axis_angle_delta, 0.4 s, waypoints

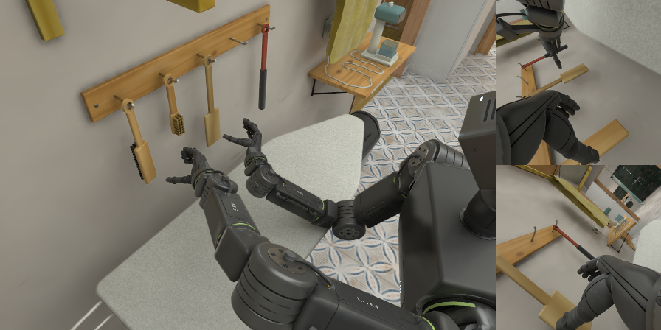R 586 -330 1080, 91 -40 6, -41 -91 3, 77, tips 12 -5 104, 18 84 105, 4 84 105, -10 85 102, -23 84 88. L 672 -109 1101, 93 -9 -34, 12 99 6, 68, tips 13 1 104, 17 -80 105, 4 -79 105, -11 -80 102, -23 -81 89. Camera 354 432 1744, 17 -68 -72, -96 -27 3

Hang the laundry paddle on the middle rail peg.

right position: 0.0 0.0 1.8; rotation: 0.33 0.94 0.00 0.1; thumb: 0.0 0.0 0.0; index: 0.0 0.0 0.0; middle: 0.0 0.0 0.0; ring: 0.0 0.0 0.0; little: 0.0 0.0 0.0
left position: 0.1 0.0 1.8; gripper: 6.8; thumb: 0.0 0.0 0.0; index: 0.0 0.0 0.0; middle: 0.0 0.0 0.0; ring: 0.0 0.0 0.0; little: 0.0 0.0 0.0
